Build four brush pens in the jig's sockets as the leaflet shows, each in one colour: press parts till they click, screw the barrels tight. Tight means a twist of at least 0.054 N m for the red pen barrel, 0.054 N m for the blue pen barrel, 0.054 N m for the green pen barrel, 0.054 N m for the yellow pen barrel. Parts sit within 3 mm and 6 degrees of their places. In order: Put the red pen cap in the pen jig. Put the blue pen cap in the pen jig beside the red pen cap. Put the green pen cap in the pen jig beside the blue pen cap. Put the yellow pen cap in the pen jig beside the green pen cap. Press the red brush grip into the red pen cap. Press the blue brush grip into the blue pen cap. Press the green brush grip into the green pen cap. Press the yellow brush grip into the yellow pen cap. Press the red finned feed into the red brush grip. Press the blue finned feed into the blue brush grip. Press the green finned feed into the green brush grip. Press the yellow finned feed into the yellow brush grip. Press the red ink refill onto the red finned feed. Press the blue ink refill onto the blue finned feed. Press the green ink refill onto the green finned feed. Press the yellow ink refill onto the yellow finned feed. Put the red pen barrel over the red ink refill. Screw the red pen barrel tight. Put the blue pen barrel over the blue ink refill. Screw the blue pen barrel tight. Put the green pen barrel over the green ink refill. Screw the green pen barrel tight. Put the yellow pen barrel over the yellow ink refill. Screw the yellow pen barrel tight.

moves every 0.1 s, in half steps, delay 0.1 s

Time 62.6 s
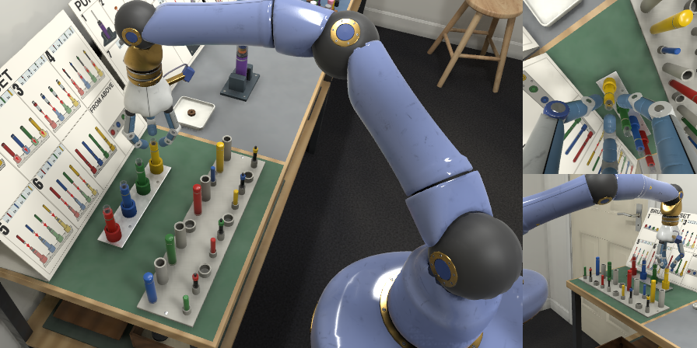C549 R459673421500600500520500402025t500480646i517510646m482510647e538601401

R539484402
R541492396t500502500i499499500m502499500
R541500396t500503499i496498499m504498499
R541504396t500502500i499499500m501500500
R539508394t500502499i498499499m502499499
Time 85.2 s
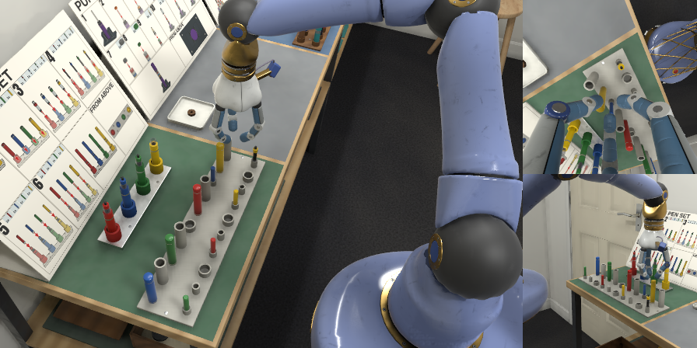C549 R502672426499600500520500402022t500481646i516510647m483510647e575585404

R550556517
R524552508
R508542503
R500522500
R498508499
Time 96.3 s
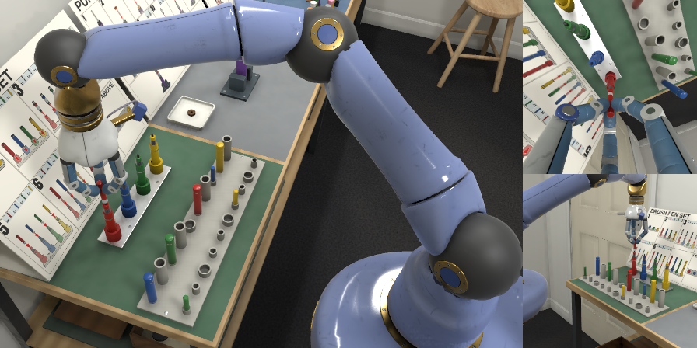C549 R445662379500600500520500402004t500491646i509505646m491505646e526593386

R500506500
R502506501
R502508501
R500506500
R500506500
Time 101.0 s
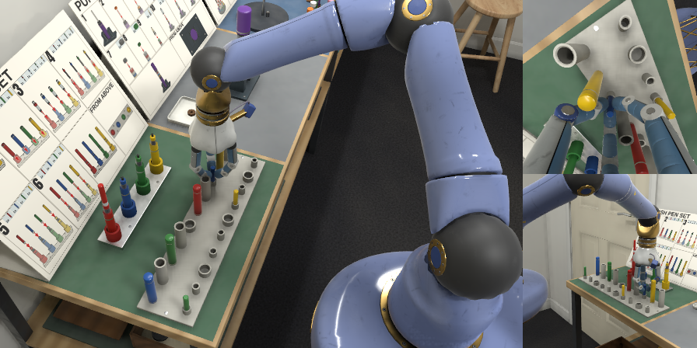C549 R489689415500600500520500402007t500489647i510506647m490506647e563594407

R483440492t500507495i489494492m511494492
R464428481t500508496i490494494
R443428470m510495494
R429434462e443484472
R419444455i490495495
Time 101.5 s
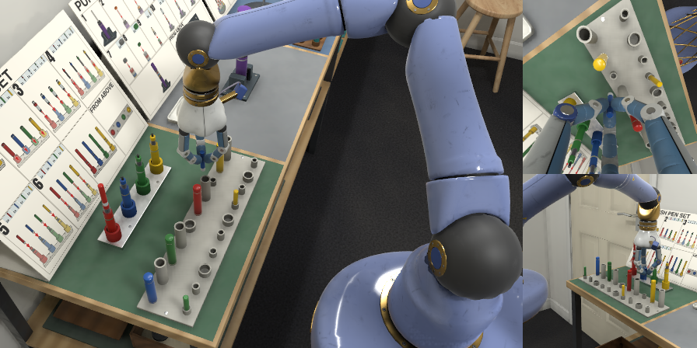C549 R484676413500600500520500402004t500490646i509505646m491505646e560589404

R415448454
R416454455
R416458455
R422466457
R433478463
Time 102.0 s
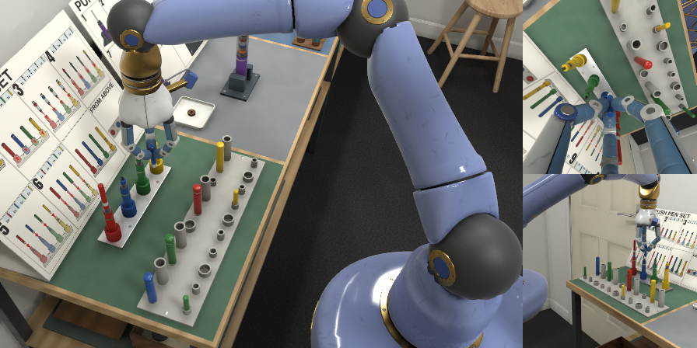C549 R461661400500600500520500402004t500490646i509505646m491505646e541589396

R452496474
R472512484
R489512494
hold
hold
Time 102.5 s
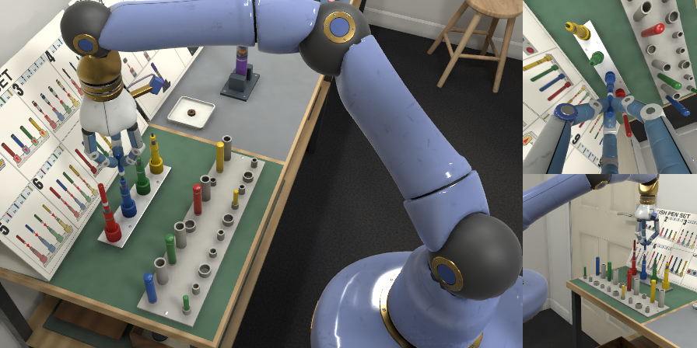C549 R450660394500600500520500402004t500490646i509505646m491505646e531593391

R500500500
R500502500
R500506500
R500508500
R501508498
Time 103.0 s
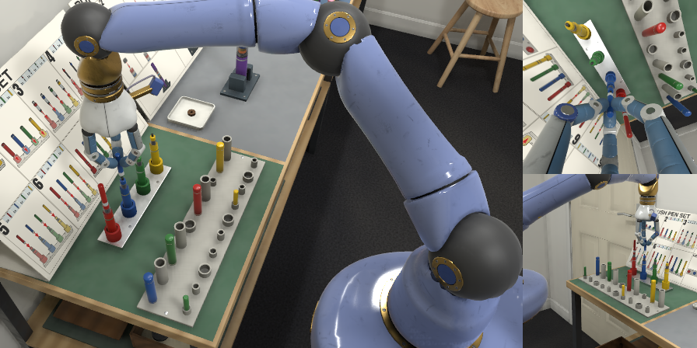C549 R450660394500600500520500402004t500490646i509505646m491505646e531593391

R501508498
R502506501
R499506502
R500508500
R500508500
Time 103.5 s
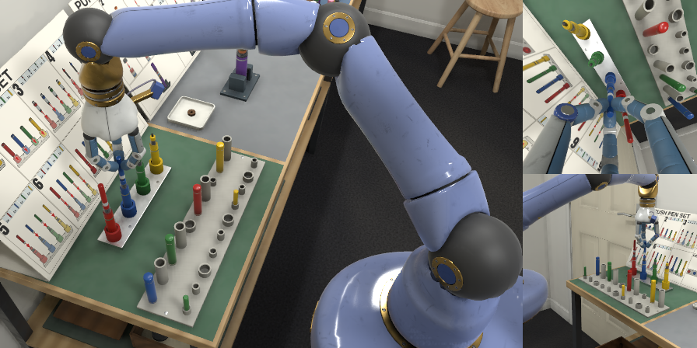C549 R450662394500600500520500402004t500490646i509505646m491505646e531594392

R500508500
hold
R500504500
R500504500
hold
hold
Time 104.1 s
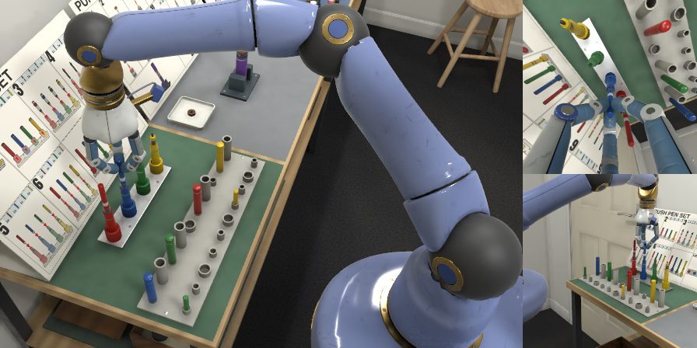C549 R450664394500600500520500402004t500490646i509505646m491505646e531595392

R500502500t500503498i495497497m505497497
R500500500t500501500i499500500m501500500
Rt500499500i501500500m499500500
R500498500t500498500i501501500m499501500
R500496500t500498500i502501500m498501500
R500488500t500497500i502501500m498501500
R502464497t500496500i504502500m496502500
R508444489t500496500m496502500
R528456459m497502500
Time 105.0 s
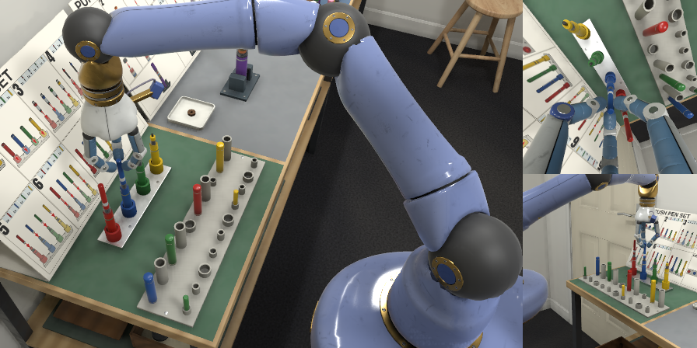C549 R450661393500600500520500402012t500486646i513507646m488507646e531593391

R548486426t500498500e542448491
R558514409i501501500
R561530406
R561538408t500499501
R560544410
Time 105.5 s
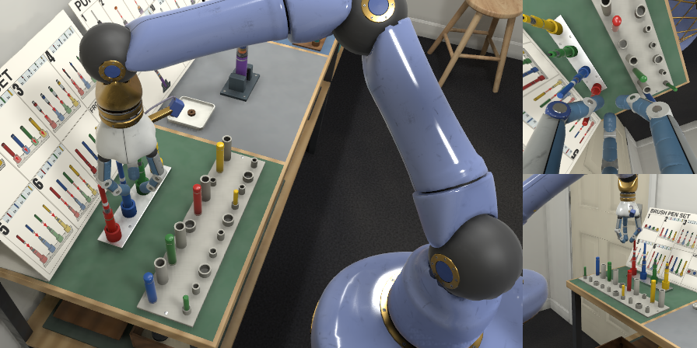C549 R461658376499600501520501402019t500482646i515509646m485509646e540582389

R559548412
R557552413
R555558416
R553564420
R541568438e476500485
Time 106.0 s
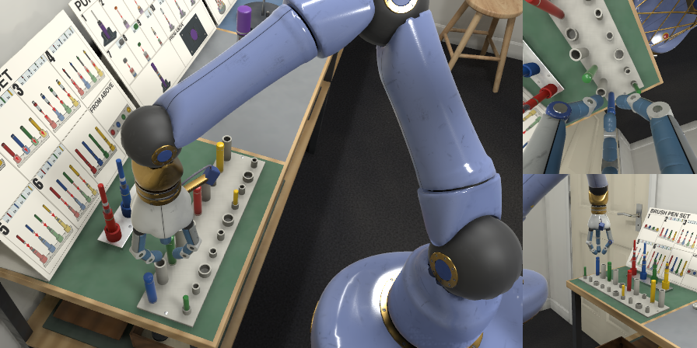C549 R476671353500600501520501402020t500482647i516509646m485509646e543577386

R528570459e470510490
R514562478e471518498
R506548492e478520503
R501526498e488512503
Re497504500
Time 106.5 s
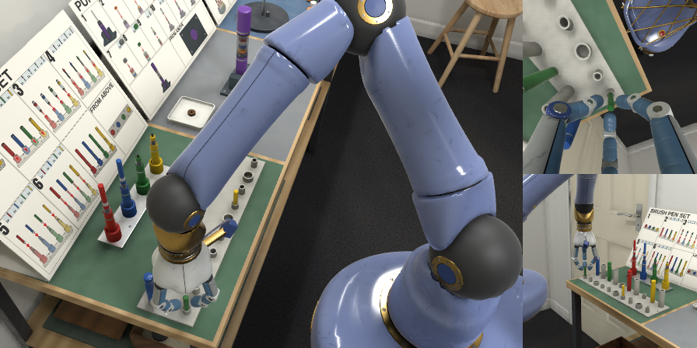C549 R482688343500600501520501402020t500482647i516509646m485509646e536579383

R500500500
hold
Rt500503500i498499500m502499500
R500500500t500505500i496498500m504498500
R500502500t500506500
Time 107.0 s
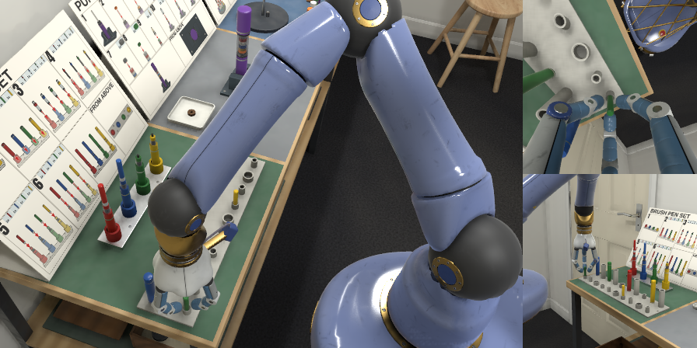C549 R482689343500600501520501402018t500483647i515509646m486508646e536580383

Rt500506500i496498500m504498500
Rt500505500i496498500m504498500
Rt500506500i496497500m504498500
R500496500t500502500i498499500m502499500
R500480500t500503497i496497497m504497497
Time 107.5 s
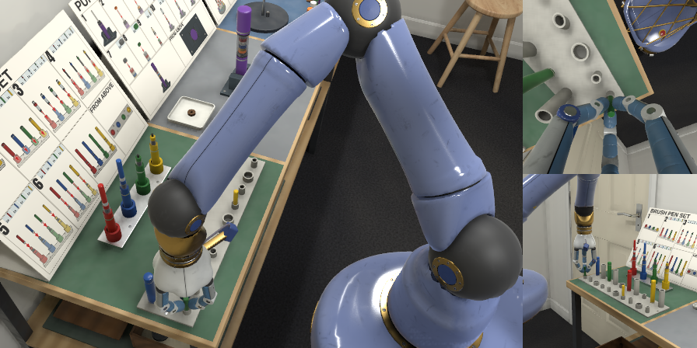C549 R482689343500600501520501402006t500491648i511506647m490506647e536580384

R499460504t500506495i492495494m508495494
R492438521t500509495i489493493m511493493
R482426541i490494494m510494494
R470428563
R464436578
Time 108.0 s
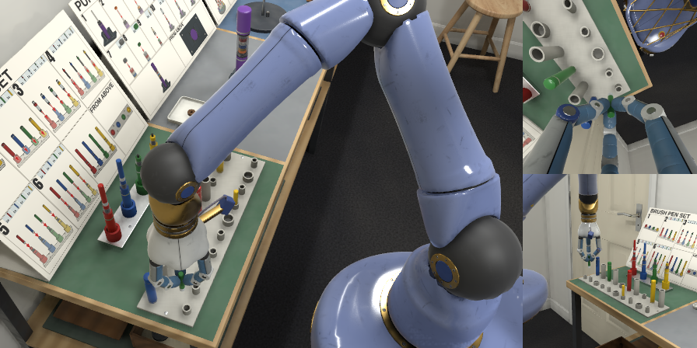C549 R480677348500600501520501402004t500491646i510506646m491505646e542576384

R460448587
R459456592
R458462596
R458468596
R459472599
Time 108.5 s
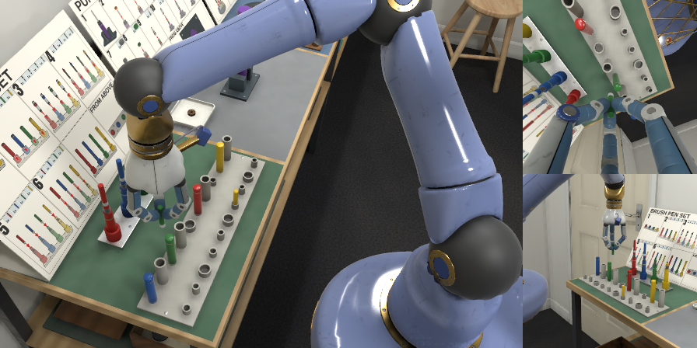C549 R469663372500600499520499402004t500491646i510506646m491505646e546579390

R457476600e479526512
R457480600
R457486598
R460492590
R465500576
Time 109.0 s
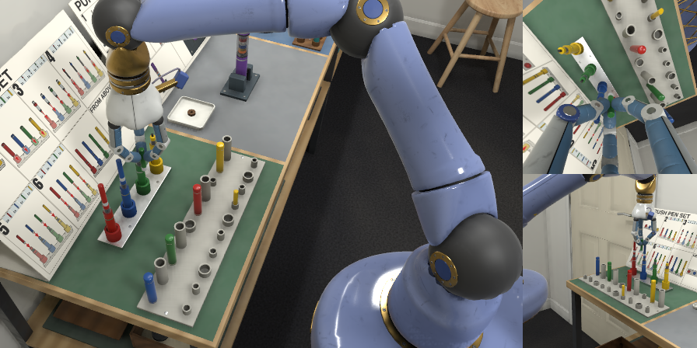C549 R459657398500600499520499402004t500491646i510506646m491505646e541588394

R475510554
R486518532
R495514514
Rm510495495
hold
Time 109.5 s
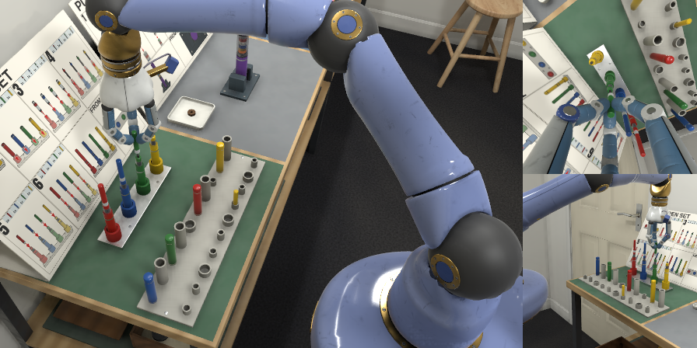C549 R454660408500600499520499402004t500491646i510506646m491505646e535595395

hold
hold
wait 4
R500504500
R500508500
R500508500
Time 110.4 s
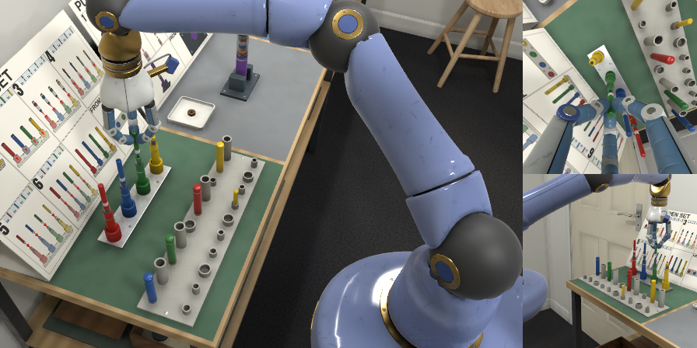C549 R454660408500600500520500402004t500491646i510506646m491505646e535595395

R500508500
R500508500
R500508500
R500506500
R500506500
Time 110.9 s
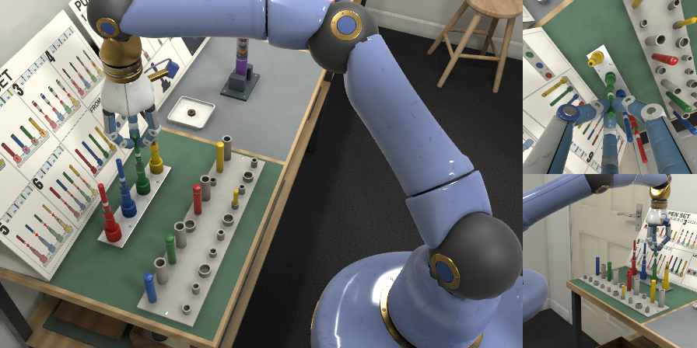C549 R454662408500600500520500402004t500491646i510506646m491505646e535596396

R500508500
R500508500
R500506500
R500506500
Ri490495495m511495494
